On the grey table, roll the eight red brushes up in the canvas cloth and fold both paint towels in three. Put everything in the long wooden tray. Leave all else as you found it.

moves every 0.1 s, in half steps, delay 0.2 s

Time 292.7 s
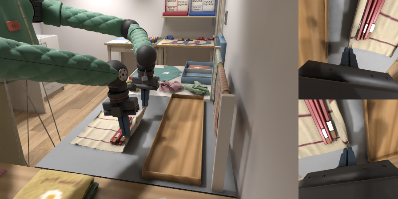C523 R479607436516599497596484475002e380510357 L494605496499600501403499525002e470535620

R472494508498500490500e490498496 L470494510496500486500
R472496508498500492500 L470498508498500486500
R472500508498500492500 L472500508498500486500
R474502506498500492500 L474502506498500486500
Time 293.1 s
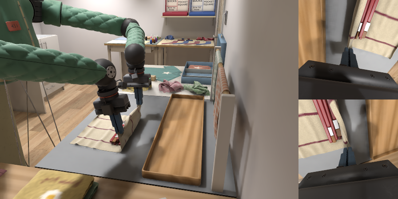C523 R473606437522597496594477475002e376510355 L488604497509600498404510525003e469535624

R474504506498500492500 L472506508496500486500
R474506508498500492500 L474508508496500486500
R476508508498500492500 L476508508498500486500
R478510506496500492500 L478510508498500488500
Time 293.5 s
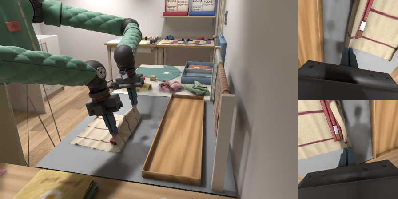C523 R468606438528596495593472476002e372511353 L483605498519598496405520525003e469536626

R480510504496500492500 L480512506496500490500
R480514506498500492500 L482514506496500490500
R482514506498500492500 L482514506498500488500
R484516504498500492500 L484516506498500488500
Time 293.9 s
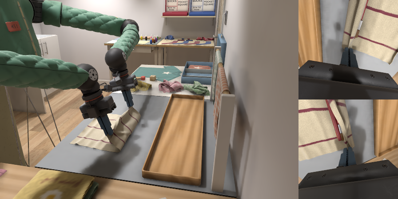C523 R464609439533594493591466476002e369513353 L479608499527596493407528524003e468538628

R484516504498500492500 L484520504498500488500
R486518506498500492500 L486522504498500488500
R490518506498500492500 L488522504498500488500
R490520504498500492500 L490522506498500488500
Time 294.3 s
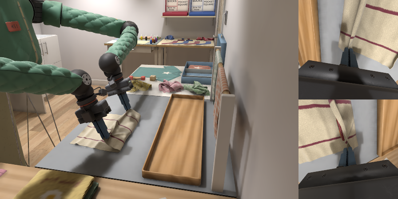C523 R461613440538592492589461477002e367516352 L476612500535593492410536524003e467541628

R490518502498500492500e508506504 L492520504496500488500
R492514502498500494500e510504504 L492516502498500490500
R494510502498500494500e508508504 L494514504498500492500
R496508502 L496510504
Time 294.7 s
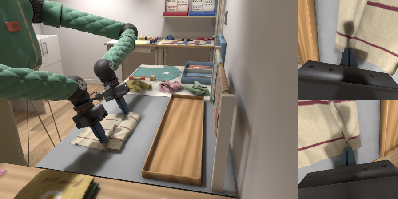C523 R459618440544590491587455477002e367517352 L474618500543590490413544523003e466544628

R496504502498500496500 L498506504500500496500
R498502502
hold
hold
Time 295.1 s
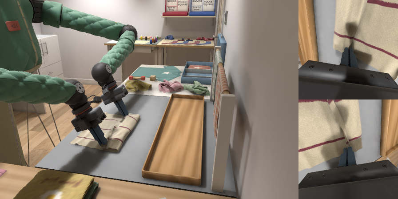C523 R459619440546588490585453478003e367519352 L473620500546588490415547523003e466545628

L498498502
hold
hold
hold
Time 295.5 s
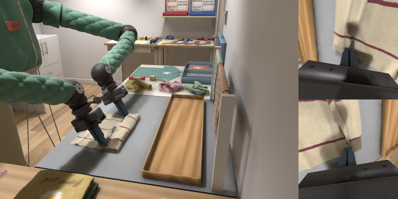C523 R459620440546588490585453478003e367519352 L473620500546588490415547523003e466545628

hold
hold
hold
hold
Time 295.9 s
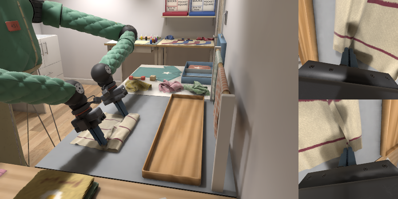C523 R459620440546588490585453478002e367519352 L473620500546588490415547523003e466545628

hold
hold
hold
hold
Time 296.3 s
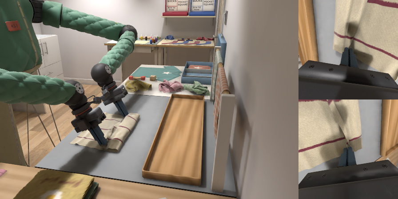C523 R459620440546588490585453478002e367519352 L473620500546588490415547523003e466545628

R498498502500500500510 L498496502500500500505
R496498502500500500512 L496496504500500500512
R494496502 L494498504
R492496504500500500506 L492498504500500500505
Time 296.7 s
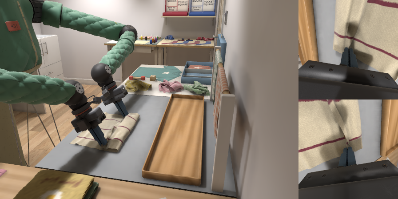C523 R459620440546588490585453478014e367519352 L473620500546588490415547523015e466545628

R492496504 L492498502
R490496504 L492496502
R490490504 L490490504
R488484504500500504500 L488484504500500502500
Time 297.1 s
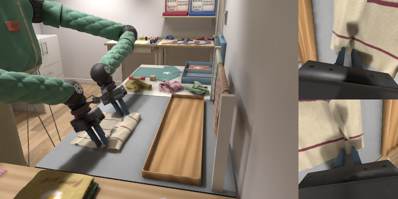C523 R458620440546588490585453478020e366519352 L472620500546588490415547523020e466545628

R486476506502500508500 L486474506500500504500
R486470508502502510500 L484470506500500506503
R484470508502500512500 L482470508502500508500
R480476510502500512503 L480478508502500510500
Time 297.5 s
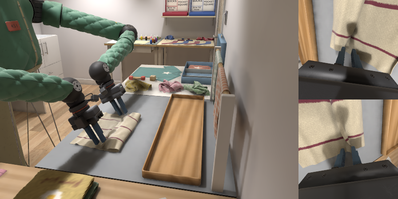C523 R455617441543590491587456477020e365517352 L470616501544589490414545523020e466544629

R476484512502500514500 L476486510502500512500
R470490516504500516504 L470490512502498514505
R466494518504500518500 L464492514504498516500
R460496520504500518500 L458494516504498518500
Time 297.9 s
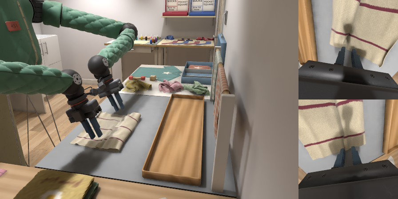C523 R451613443534594492591465476024e365515351 L466613503537592491411538524025e466543630

R458496522504500518500e516492504 L454496518504500522500e498502504
R454494524504500520500 L452496518504498522500
R456494524504500520500 L454496516504498522500
R460498520504500518500 L458498516504498520500
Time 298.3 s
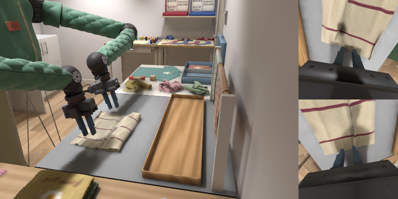C523 R443612447522597495594478475024e366514352 L457612506524597494406525524025e466543632

R464502518504500516500 L460500516504498518500
R464504518502500514500 L462504514504498516500
R466508518502500514500 L462510514504500516500
R468512516502500514500 L466512512504500516500
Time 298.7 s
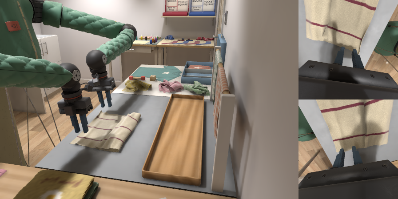C523 R435613451509600498596491475024e367514352 L448612509510600498403510522025e465545633

R474510514502500510500 L472512512502498512500
R482506510502500506500 L480508508502498508500
R490502506502500504500
hold
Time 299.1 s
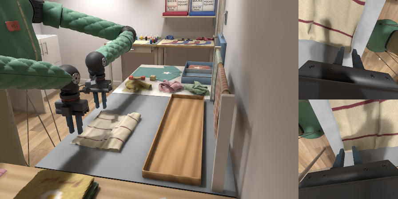C523 R430615453502600500597498475024e368516353 L443615511502600499402502522025e464548634

hold
hold
R500504502 L498504502
R504510500 L496510502
R504516498e516500506 L494516500
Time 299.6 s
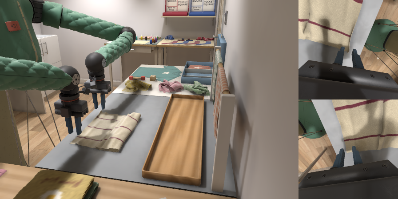C523 R429615454500600500597500475024e368516353 L442615511500600500402500522025e464548634

R504518498 L496520500
R502520500 L496522500
R498520502 L498522502
R498518502 L498516502
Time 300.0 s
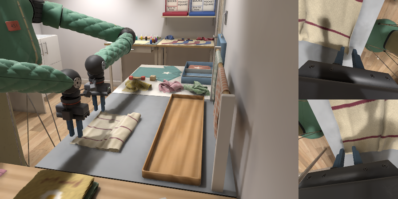C523 R430619453500600500597500475024e370516353 L442619511500600500402500522025e463551634

R500512502 L498512502
R500506502
L498500502
hold
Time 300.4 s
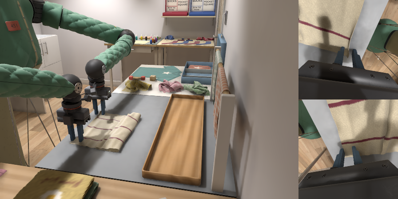C523 R430623453500600500597500475025e371518354 L441623510500600500402500522025e462552634

R498500502500500500497 L498500500500500500497
R498500502500500500508 L498500500500500500497
L498500502
hold
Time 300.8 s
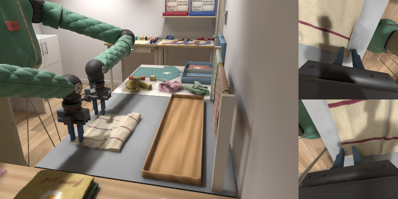C523 R430623453500600500597500475022e371518354 L441623510501600500402501522022e462552633

R498500502500500500497
hold
R500500502498500500494 L500500502500500502495
hold
R502500502
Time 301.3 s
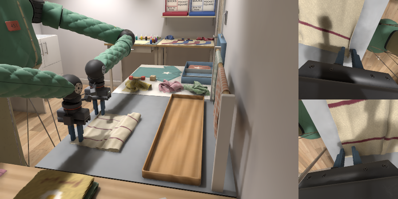C523 R430623453500600500597500475017e371518354 L442623510501600500402501522017e462552633

hold
R500500502500500500496 L500500502500500500497
R500500502
L500500502500500500497
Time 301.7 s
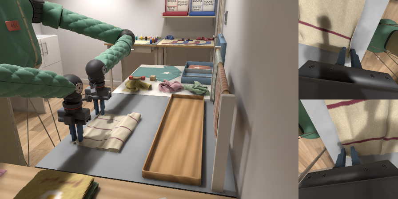C523 R431623453500600500597500475013e372518354 L442623510500600500402500522014e462552633

L500500502500500500493
R500500500500500498497 L498500502500500500497
L500500502500500500506
hold
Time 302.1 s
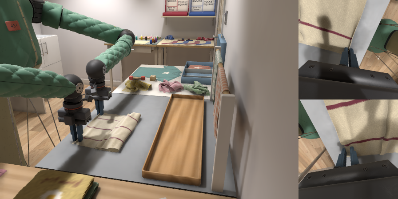C523 R431623453500600500597500475010e372518354 L442623510500600500402500522004e462552633

hold
R500500502500500500497
R500500502500500500506 L500500500
R500500502500500500497 L500500500498500500497
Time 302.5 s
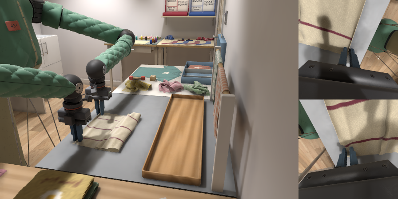C523 R431623453500600500597500475005e372518354 L442623510500600500402500522010e462552633

R500500502
R500500502500500500505 L500500502
R500500502500500500504
R500500502500500500495 L500500502500500500495
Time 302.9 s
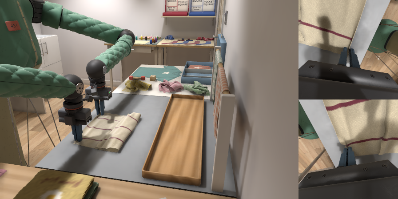C523 R432623453500600500597500475002e372518354 L442623510500600500402500522004e462552634

hold
L502500502
R500500500
hold
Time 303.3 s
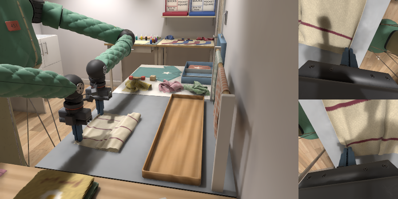C523 R432623453500600500597500475002e372518354 L442623510500600500403500522002e462552634

hold
hold
R500492502 L502492502
R502484502 L504482500
R502470500 L506468500
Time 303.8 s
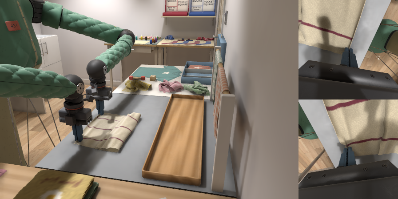C523 R432623453500600500597500475002e372518354 L443623510500600500403500522002e462552634

R502458500 L506456500500502500500
R504452500 L506450500
R506454500 L508450500500502500500
R510458498e504482500 L514454498
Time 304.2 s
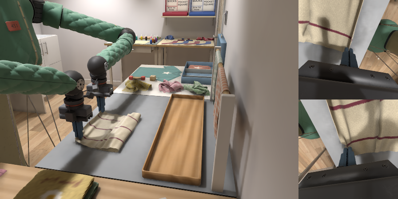C523 R433617452500600500597500475002e370515353 L444616510500600500403500523002e464548634

R512460496 L516456498e510474492
R516460494500500502500 L518458496e510472490
R518460494 L522454494500500502500
R522462494500500502500 L524458494
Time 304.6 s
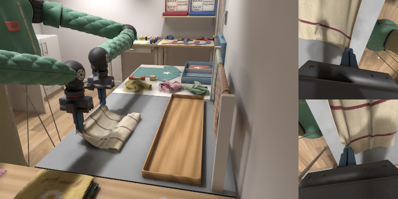C523 R436609451500600500597500475002e369512353 L447607509500600500403500523002e466542633

R524466494500500502500 L526460494500500502500
R526466494 L528464494502500502500
R526470494500500502500 L530468494
R530472492500500502500 L532470492500500502500
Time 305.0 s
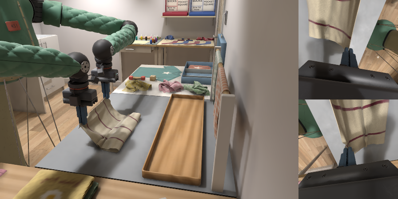C523 R441602450498600501597502475002e370509353 L453599507499600500403499523002e467537632

R532474492500500504500 L534472492500500502500
R534474492500500504500 L538472492500500504500
R536478490500500504500 L540476490500500504500
R540480490500500504500 L546480490500500506500
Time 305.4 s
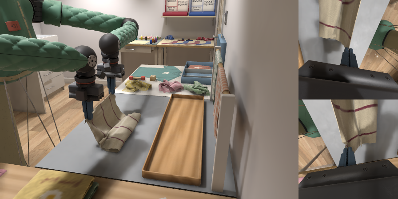C523 R447597448496600501597504475002e372507354 L460594505497600501403496523002e468534631

R542484488500500506500e534490514 L548484488502500506500e504500486
R546486488502500506500e538490516 L552486488502500506500e506496476
R544490488502500506500 L550490486502500506500e508492470
R542494490502500506500 L548492486502500506500e506498472
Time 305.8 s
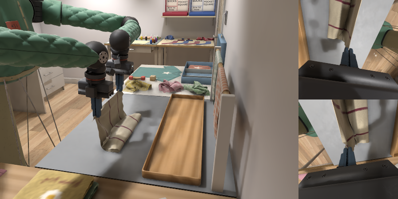C523 R457593445492600502596508475002e377505356 L471590502492600502403491523002e469532628

R536496490500500506500 L542496488502500506500e504506472
R534500490500500506500 L538502492e504504472
R532502492500500506500 L536506492500500504500
R530504492500500506500 L534506492500500506500
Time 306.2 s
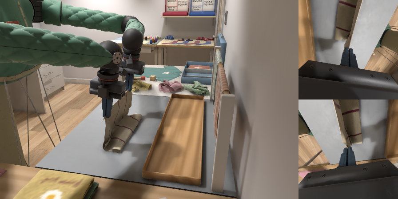C523 R466593442487599503596513475002e383505358 L481590499487599503404487523002e470531623

R528504494502500506500 L532508492502500508500
R528508494502500506500 L532510494502500506500
R528510492502500506500 L530512494502500506500
R526516494500500506500 L530516494502500506500
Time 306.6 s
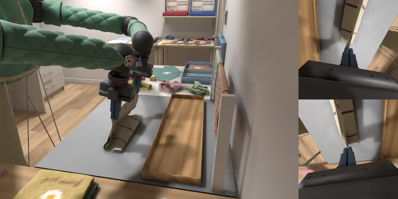C523 R472594441483598504595517475002e387506360 L487592498483598504404482523002e471532619

R526518494500500508500 L530520494502500506500
R524522494500500508500 L528522494500500508500
R524522494502500508500 L526526494500500508500
R522526496502500508500e542516526 L524530494502500510500
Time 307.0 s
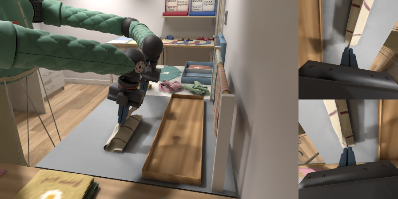C523 R478598439478597505594523475002e393508364 L494596496478597505405477523002e471534615

R522530494502500510500e544518528 L524536496504500510500
R520534496502500512500e548522532 L522538496502500510500
R516536496502500512500 L520542496502500510500
R514532498502498510500 L516538498502500510500
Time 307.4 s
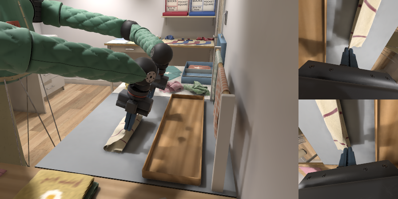C523 R482605438471595507592530476002e399510367 L499603494471595507407470522002e470538609

R508532498502500510500 L510538498502500510500
R506530498502500510500 L508534498502500510500
R504526500502500508500 L506530500502500508500
R502524500500500506500 L502528500502500506500
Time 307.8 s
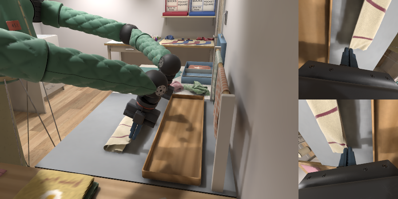C523 R485613437463593509590538476002e404514371 L503612493463593508410462522002e469543603

R500520502500500506500 L500524502502500506500
R500514502500500506500 L500518502
R498510500 L500510502500500504500
R498504500 L498504502
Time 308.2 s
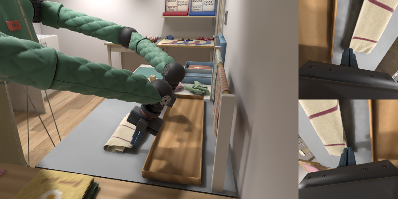C523 R486618436459591509588542477002e407517374 L504618493458590509412457521002e468546599

hold
R498496502
hold
hold
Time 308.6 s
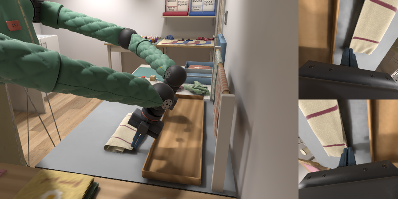C523 R486619436458590509587543477002e407518374 L504619493457590509413456521002e468547599

R500498502500500502510 L500498502500500500510
R502498502500500502512 L500498502500500500513
R504498500500500500500 L502498500
R504498500500500498506 L504498500500500500508
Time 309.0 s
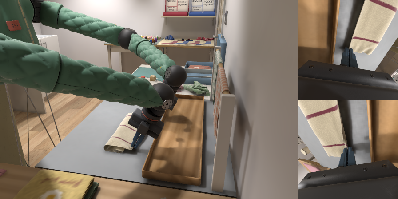C523 R487620436457590510587544477014e408518374 L504619493457590509413456521012e468547599

R504498500 L504498500
R506496500 L506498502
R508490500 L506492502500500498500
R508480500500500498500 L508482502
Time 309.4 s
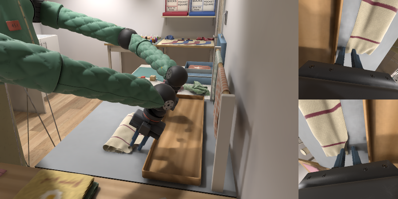C523 R488620436458590510587543477020e408518375 L505620493457590509413456521020e468546598

R508470500498500496500 L510472502498500494500
R508462500498500492500e508486504 L510464504498500492503
R506460502498500492500 L510460506498500492500
R504464500498500492505 L506462508498500492500
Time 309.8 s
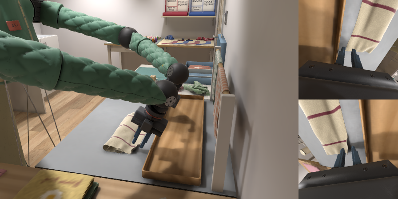C523 R490615435460591509588541477020e408516374 L507615493460591509411459521020e469544599

R500472504498500492500 L504464514498500490500
R494478510498500490513 L500468522498500488500
R488482518498500490500 L498470530496500484500
R484484524498500488509 L496470540494500482500
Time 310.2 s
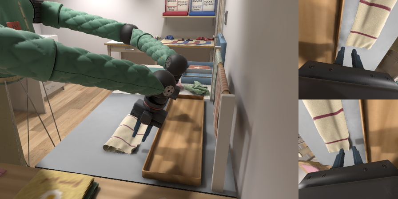C523 R490610436466594508591535476033e406513372 L509609495467594508409466522023e470540604

R482484530496500488500 L496472550494500480500
R480484532496500488510 L496472554496500478500
R478488536498500488500 L494472558496500476500
R476490538498500488508 L492474560494500476500
